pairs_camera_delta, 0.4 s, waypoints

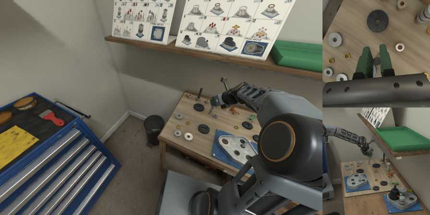R 314 -32 634, -16 15 98, 96 -19 19, 16. Base. Camera 1408, 0 -69 -72

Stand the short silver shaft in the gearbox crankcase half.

position x=+43 y=+105 z=-88 rotation rx=-0.4 ry=-2.8 rz=-3.4 grip=-16 | base forward=+0 left=+0 turn_left=+0.0
